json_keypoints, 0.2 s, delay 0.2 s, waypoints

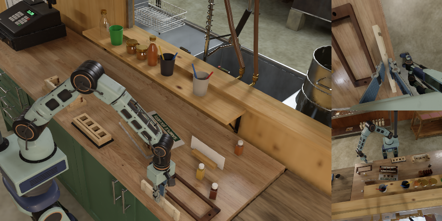R 300 -449 957, -1 1 -100, -100 2 1, 13. Base. Camera -349 -1091 2103, 57 55 -61, 72 -69 4
{"arm": {"points": [300.9, -449.4, 1076.8, 316.4, -448.9, 956.7, 283.1, -448.3, 957.0]}, "base": [0.0, 0.0, 0.000]}

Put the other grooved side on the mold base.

{"arm": {"points": [300.7, -449.1, 1116.8, 310.0, -448.7, 996.7, 289.5, -448.5, 996.9]}, "base": [0.0, -0.1, 0.000]}
